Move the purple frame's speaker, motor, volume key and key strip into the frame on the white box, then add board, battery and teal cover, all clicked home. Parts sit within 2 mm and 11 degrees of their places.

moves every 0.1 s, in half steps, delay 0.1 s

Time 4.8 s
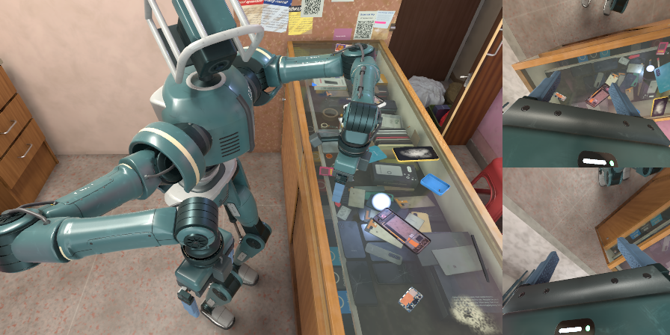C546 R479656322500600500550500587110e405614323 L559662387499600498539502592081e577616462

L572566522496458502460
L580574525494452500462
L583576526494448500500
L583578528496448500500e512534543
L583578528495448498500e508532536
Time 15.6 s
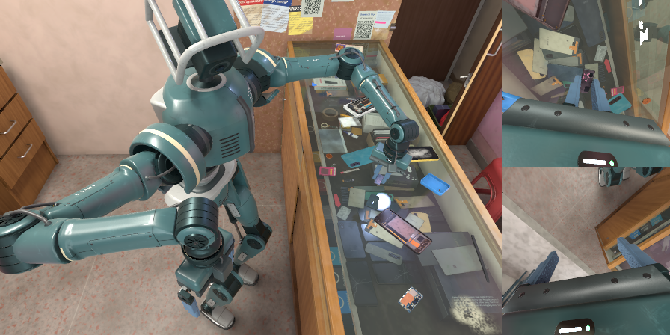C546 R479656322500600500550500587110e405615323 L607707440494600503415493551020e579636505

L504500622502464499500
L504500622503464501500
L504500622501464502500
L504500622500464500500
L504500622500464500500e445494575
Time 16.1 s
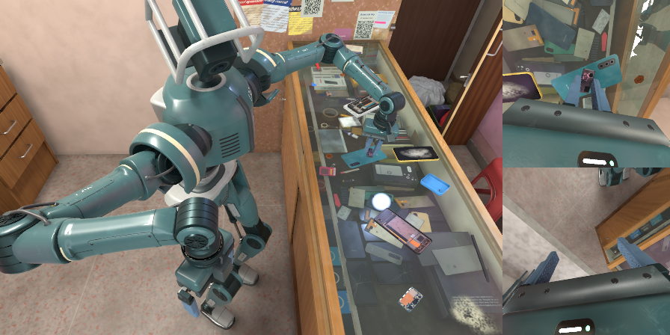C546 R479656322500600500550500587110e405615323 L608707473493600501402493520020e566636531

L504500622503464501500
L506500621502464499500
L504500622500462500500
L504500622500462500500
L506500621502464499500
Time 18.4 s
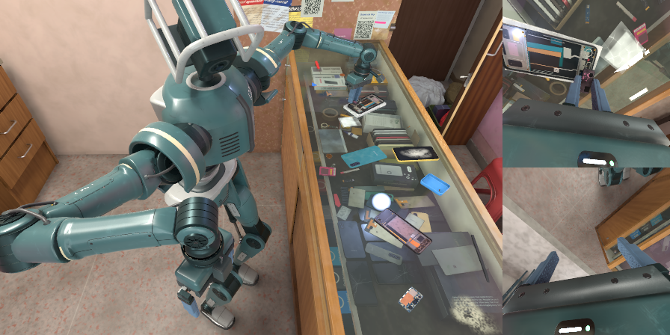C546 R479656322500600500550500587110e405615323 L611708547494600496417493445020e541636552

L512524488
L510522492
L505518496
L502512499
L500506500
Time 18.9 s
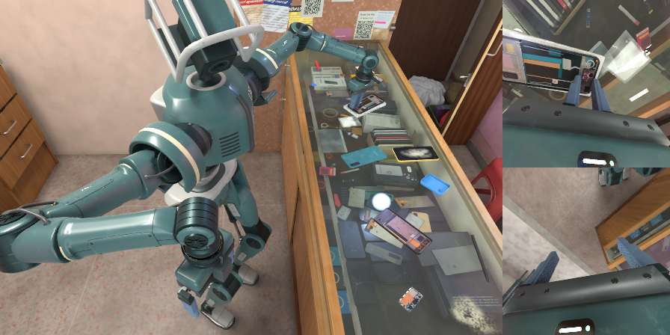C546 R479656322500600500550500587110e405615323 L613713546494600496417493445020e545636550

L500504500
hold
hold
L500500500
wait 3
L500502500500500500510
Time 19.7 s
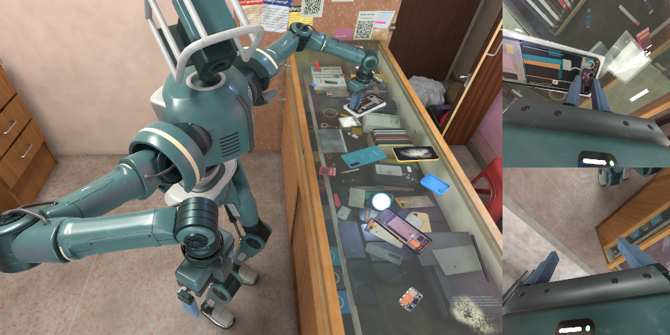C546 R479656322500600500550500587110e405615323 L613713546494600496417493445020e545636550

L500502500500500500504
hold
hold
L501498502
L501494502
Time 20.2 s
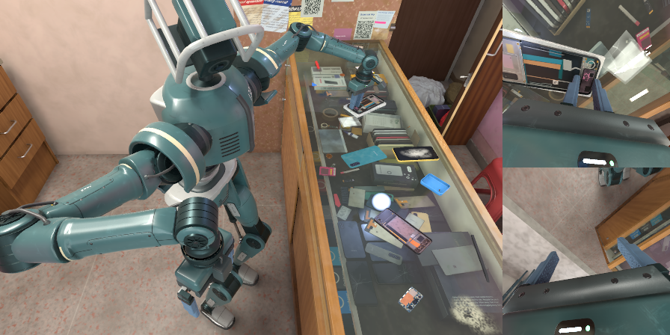C546 R479656322499600500550500587110e405615323 L613713546494600496417493445024e545636550

L501492502501500497476
L500494500505500491500
L500498500506500489500
L502502499
L502506499501500497500
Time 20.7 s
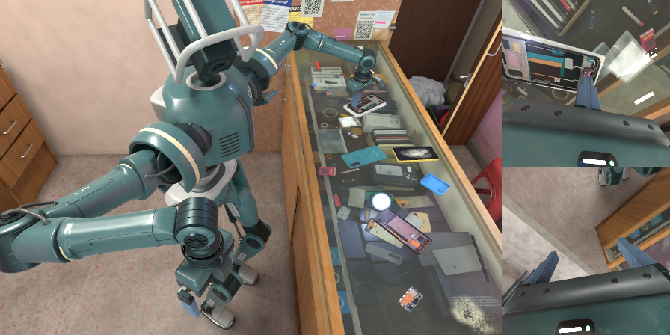C546 R479656322500600500550500587110e405615323 L613712546500600499416499445000e542636552

L500508500
L498508501
L498510501
L498516501
L498520501
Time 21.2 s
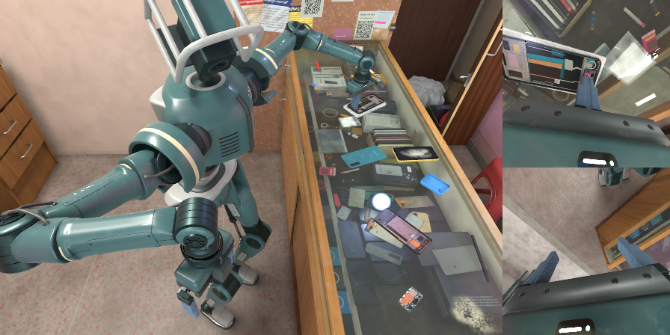C546 R478656321500600500550500587110e405614323 L614713546501600499416500445000e542636552

L498526501
L498532501
L498532501
L498532501
hold
hold
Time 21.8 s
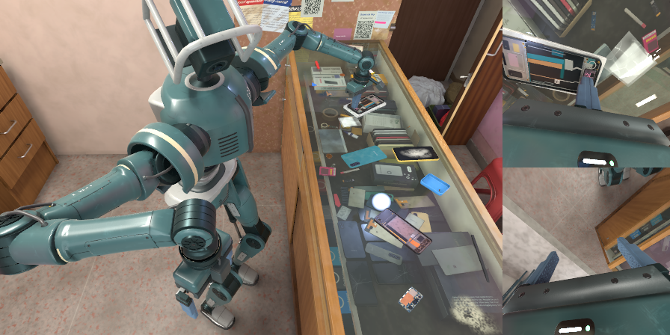C546 R478657321500600500550500587110e405614323 L614714546501600500416501445000e542636552

L498516501
L498502501
L498494501
L498488501
L500478496
L500474489500504500513
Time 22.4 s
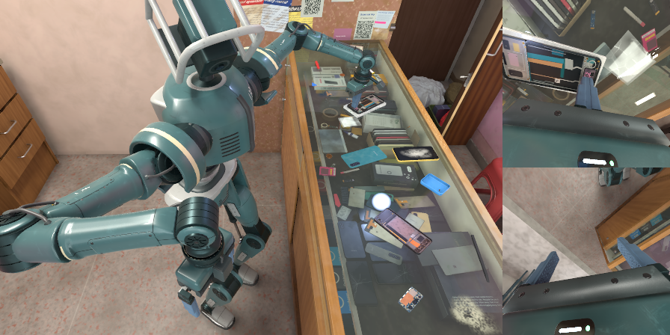C546 R479656322500600500550500587110e405615323 L613712546500600500416500445000e541636552

L499478468500514500500
L496482439500526500500
L492490410500538500500
L491496391500548500500
L491502380501552502500
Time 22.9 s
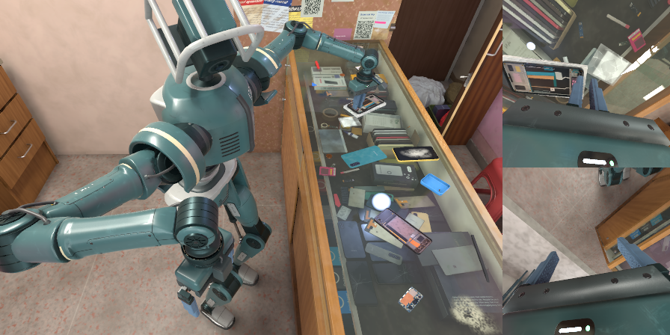C546 R479656322499600500550500587110e405615323 L612707530500600500406500466013e543635552

L492502378501552502500
L491500376498554501500
L489500377498554501500
L489500377498554501500
L491502376498554501500e559502449
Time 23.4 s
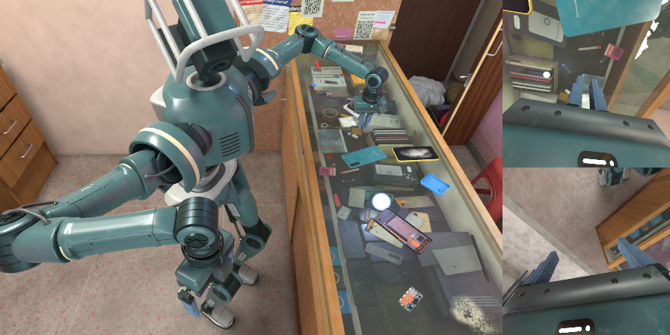C546 R479656322499600500550500587110e405615323 L610707497500600500401500515013e555637543

L491502376500552500500e563500439
L492500373500552500500e561500433
L491500376498554501500
L491500376498554501500
L490500374500554500500
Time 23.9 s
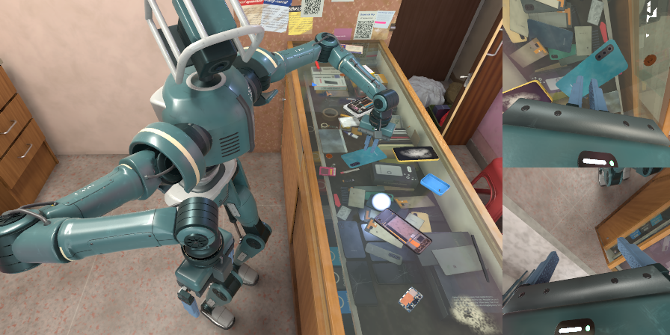C546 R479656322499600500550500587110e405615323 L608707463500600500421500561013e571638524

L490500374500554500500
L491500376498554501500e540504399
L490500378498552501500e533500393
L491500376499552498500e524500392
L492500378499552498500e515504392
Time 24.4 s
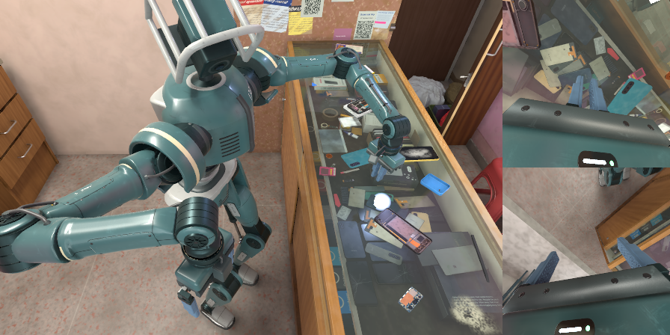C546 R479656322499600500550500587110e405615323 L605707429500600500460499592013e581639496

L492500388498548501500e507504397
L492502399498544501500
L494510420500536500500
L496516439500526500500
L498522464499514498500
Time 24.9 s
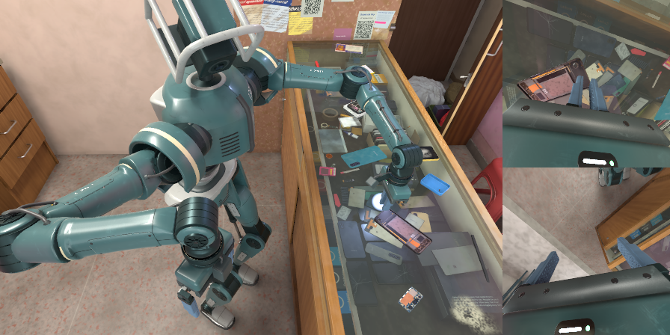C546 R479656322499600500550500587110e405615323 L603708403499600501499499600013e581642472

L498524486499506498500
L499516498
hold
hold
hold
hold
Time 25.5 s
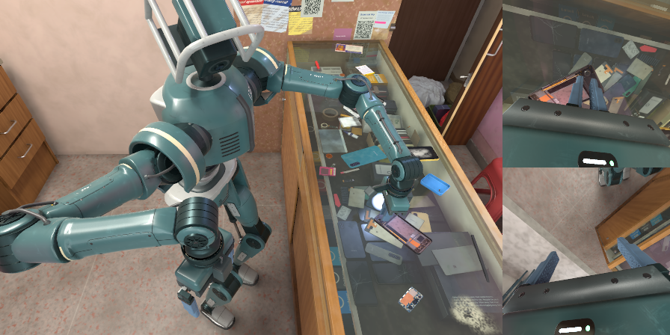C546 R479656322500600500550500587110e405615323 L603712399500600500504500600013e581643470

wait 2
L500508500
L502518499
L500522500
L500518500
L498510501
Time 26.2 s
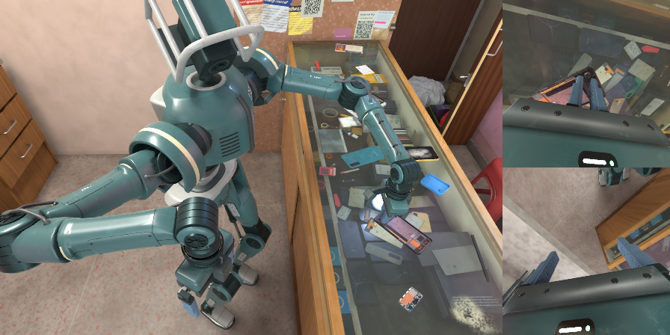C546 R479656322499600500550500587110e405615323 L603716399500600500504500600013e580646469

L496504500
L496502500
L498504501500500500487
L500508500
L500512500
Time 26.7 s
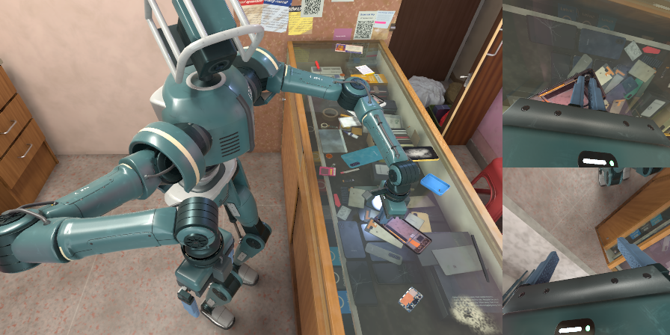C546 R479656322500600500550500587110e405615323 L602717399500600500504500600009e580646469

hold
hold
L500512500500500504500
L500512500499500509500
L500510500500500511500
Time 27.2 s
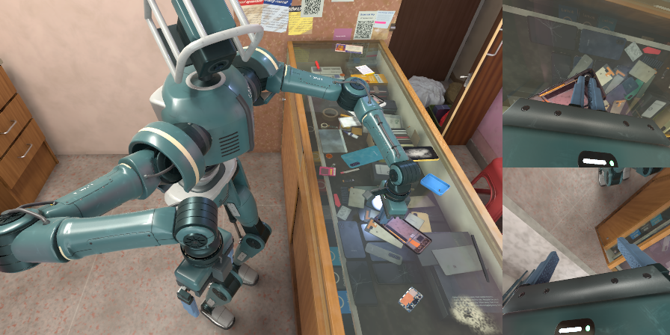C546 R478656322500600500550500587110e405615323 L602717399497600499504501600008e580647469

L500510500502500510500
L500510500502500510500
L500510500501500508500
L500504500500500506500
L501498502
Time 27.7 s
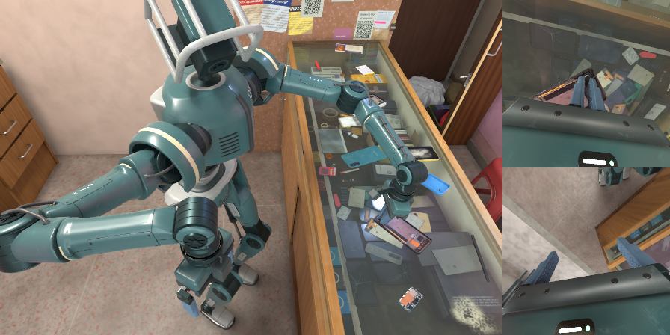C546 R479656322500600500550500587110e405615323 L602717399490599500504500600008e579648467

L501496502502500499500
L500494500500500496500
hold
hold
hold
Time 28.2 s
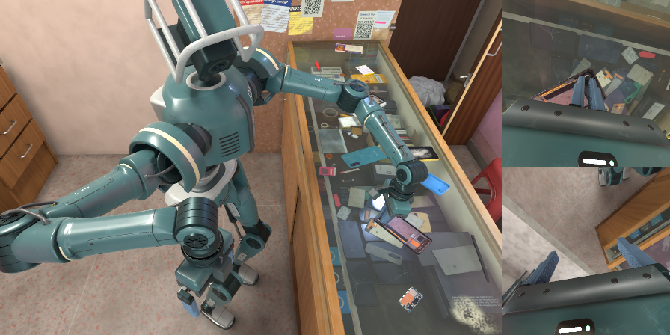C546 R479656322500600500550500587110e405615323 L602716399491600500504500600008e580647468

L500488500
L502472504500498500500
L503460518500494500500e508470525
L503456538500488500500e512470543
L508470570500480500500e510480580
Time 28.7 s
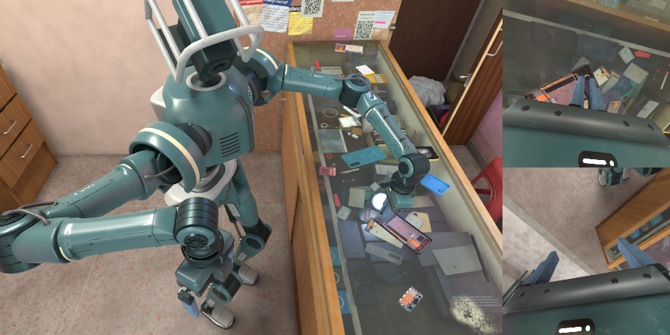C546 R479656322499600500550500587110e405615323 L603708403492600500499500600008e581642473

L512490599499470498500e508490601
L513502618502464499500
L513502623502464499500
L513502625502464499500
L515500622501464497500
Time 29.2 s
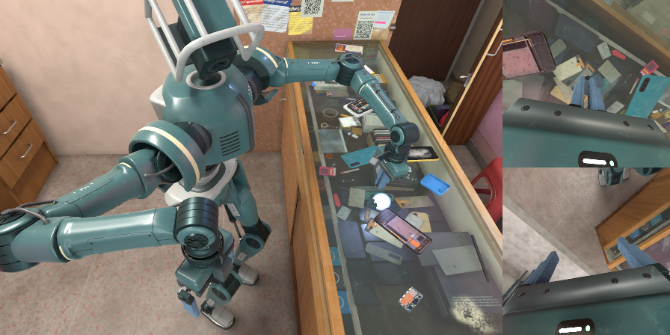C546 R479656322499600500550500587110e405614323 L606707434494600498468500595008e580640503

L515500622501462497500
L513500623502462499500e462486594
L513500623502464499500
L515498622502464499500
L515498624502462499500
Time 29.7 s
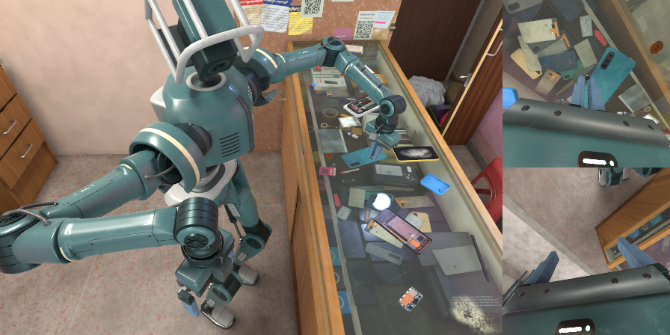C546 R479656322500600500550500587110e405615323 L610707467496600497438500579008e568638528

L513500625502462499500
L515502622504464498500
L515502622504464498500
L515500622504462498500
L515500622502462499500
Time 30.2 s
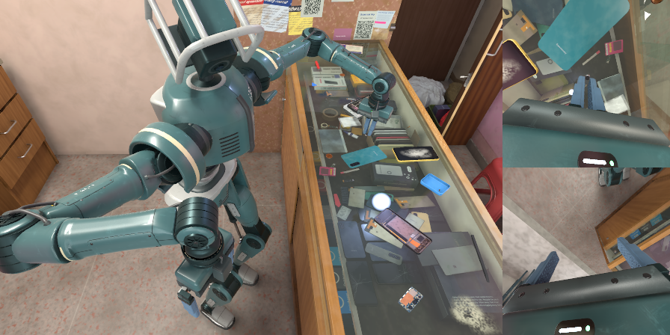C546 R479656322500600500550500587110e405615323 L614707500498600498415500552008e554637544

L515500622502464499500
L514500620504464498500
L514500609504468498500
L511500597504472498500
L510502580502476499500
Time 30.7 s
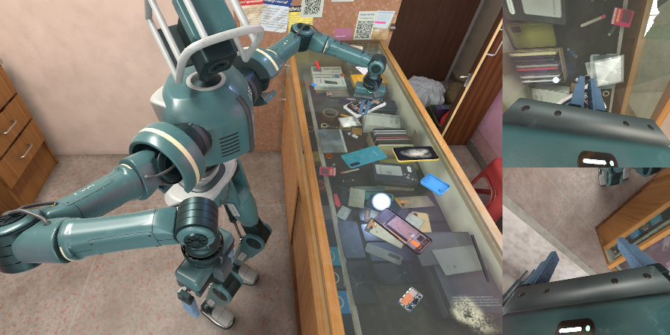C546 R479656322500600500550500587110e405615323 L617707531499600499403500523008e546636550

L508504564502480499500
L504510542502488499500
L504512524502492499500
L502508510
hold
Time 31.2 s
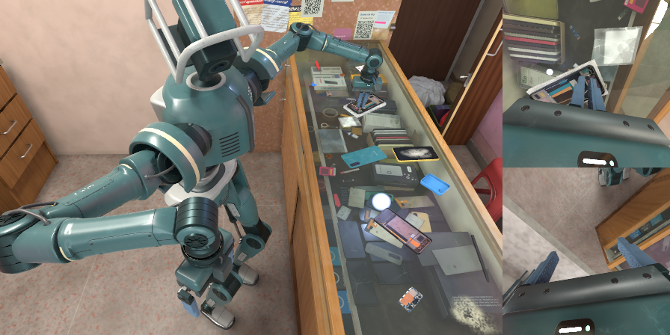C546 R479656322500600500550500587110e405615323 L618709541500600500401500512008e546636550

L500500500
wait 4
L498508501
L497518499
L497522497500502500500
L498518496
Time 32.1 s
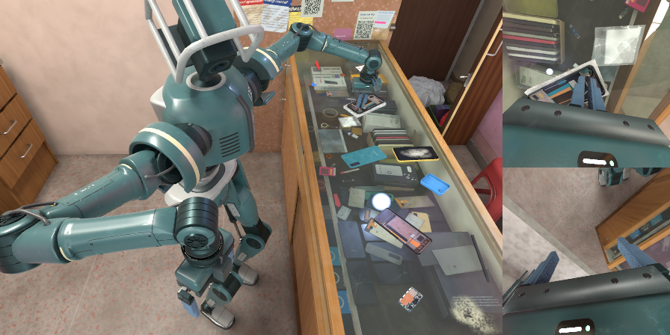C546 R479656322499600500550500587110e405615323 L618712541500600500401500512008e546636550

L499512498
L500506500500500500510
L498502501500500500505
hold
hold
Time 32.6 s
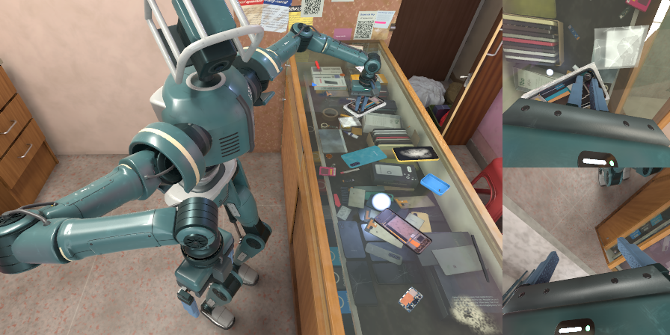C546 R479656322500600500550500587110e405615323 L618713541500600500401500513013e546636550

hold
hold
L501500502506500500500
L501496502513500499500
L501494502519500499500
L500494500524500496487
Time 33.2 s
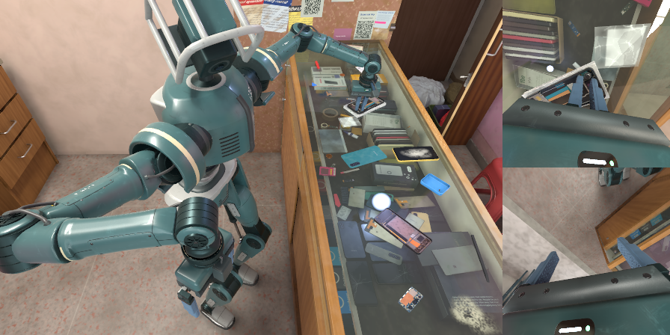C546 R479656322499600500550500587110e405615323 L618713541501600508401500513013e546636549

L502496499528500495500
L500496500526500495500
L500498500516500497500
L500502500
L500504500
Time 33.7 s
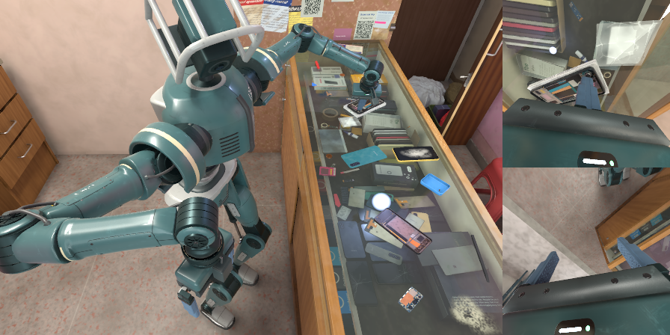C546 R479656322499600500550500587110e405615323 L618712541504597526401500512000e547637549

L500504500
hold
L500504500
L500508500
L500512500
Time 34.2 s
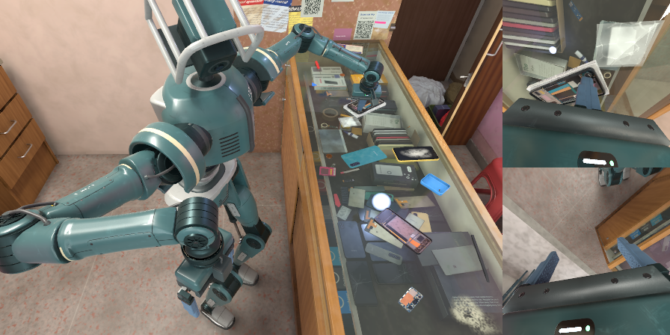C546 R479656322500600500550500587110e405615323 L618713541504597526401500512000e547637549

L500516500
L500520500
hold
hold
L500510500
L500500500
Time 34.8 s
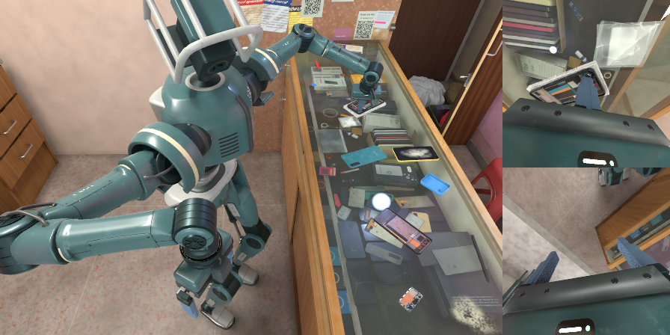C546 R478657321500600500550500587110e405615323 L618713541504596526401501512000e548637548

L500494500
L500488500
L500482500
L500478500
L500476500
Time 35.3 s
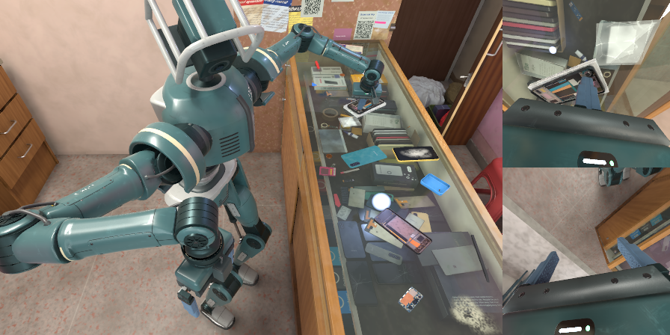C546 R479656322500600500550500587110e405615323 L618710541503597526401500513000e547636549

L500478500
L500486500
hold
hold
hold
